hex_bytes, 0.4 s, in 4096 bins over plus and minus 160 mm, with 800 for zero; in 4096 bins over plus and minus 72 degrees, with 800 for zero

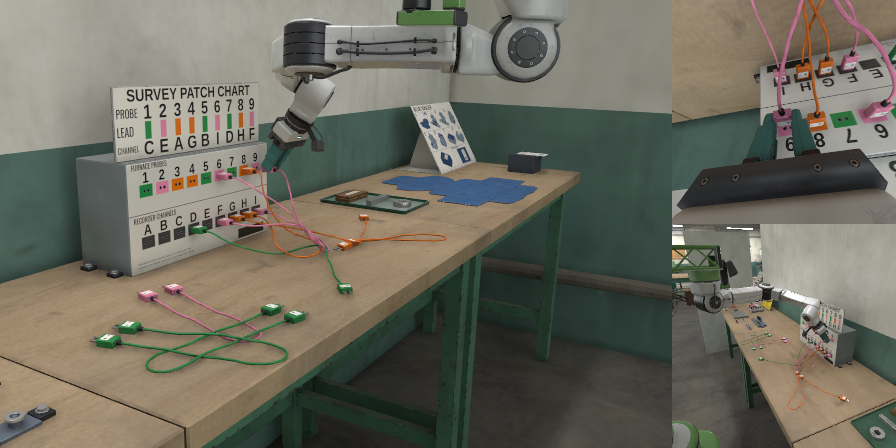R -154 260 1646, -49 82 29, -51 0 -86, 24. Base. Camera 449, 1 24 97, 100 -2 0

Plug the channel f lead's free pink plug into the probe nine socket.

7DA80D81C800800800FFF800800800
